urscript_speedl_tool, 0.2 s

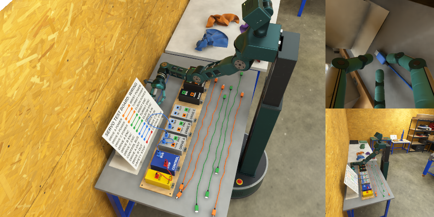R -125 1520 1264, -24 67 -70, 22 74 64, 31, tips 0 -24 152, 21 12 152, -21 12 152. Base. Camera 1556, -4 78 62, 100 5 0

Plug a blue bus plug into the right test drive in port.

speedl(in_tool([0.001, 0.001, 0.059, 0.01, 0.01, 0.01]), a=5)
rq_move(201)
set_thumb([0.000, 0.000, 0.000])
set_index([0.000, 0.000, 0.000])
set_middle([0.000, 0.000, 0.000])
set_base([0.000, 0.000, 0.00])
